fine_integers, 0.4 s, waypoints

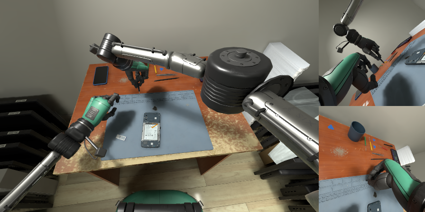R 581 100 848, -13 -2 -99, 85 -52 -10, 0, tips 13 38 124, 21 48 122, 4 54 123, -9 33 67, -19 34 62. L 480 174 830, 73 -26 -63, -52 38 -76, 10, tips 17 -29 107, 18 -65 108, 6 -43 74, -10 -40 66, -21 -40 60. Base. Head 0 44. Camera 148 0 1258, 60 0 -80, 0 -100 0
58058,10038,84807,-26891,-15235,1924,0,1275,3817,12449,2062,4813,12248,411,5407,12279,-878,3257,6725,-1930,3408,6237,47957,17422,82957,-12077,21023,-8735,1043,1731,-2887,10655,1775,-6536,10808,590,-4325,7390,-966,-3991,6583,-2093,-3952,5953,0,0,0,25,7664

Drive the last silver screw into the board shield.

56068,8902,85207,-23118,-20899,1996,45,1097,4606,12174,2026,4665,12203,466,4898,12027,-901,3256,6685,-1834,3420,6263,47957,17416,82959,-12076,21023,-8734,1032,1735,-2837,10682,1783,-6472,10797,584,-4333,7409,-972,-4027,6509,-2071,-3952,5967,1,6,3,38,7662
